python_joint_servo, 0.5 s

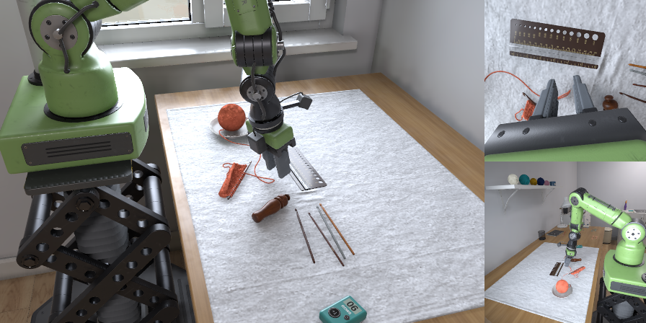R joints 9 57 -20 119 -28 -7 137, 401 -90 38, 25 11 -96, 40 -92 0, 28. Torso joints 222. Camera 133 -842 584, 20 81 -56, 97 -24 0
arm.servo_j([0.160, 0.992, -0.354, 2.085, -0.483, -0.120, 2.399])
arm.gripper.move(0.028)
torso.move(0.222)

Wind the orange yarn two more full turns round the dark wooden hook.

arm.servo_j([0.099, 0.929, -0.335, 2.157, -0.497, -0.079, 2.159])
arm.gripper.move(0.040)
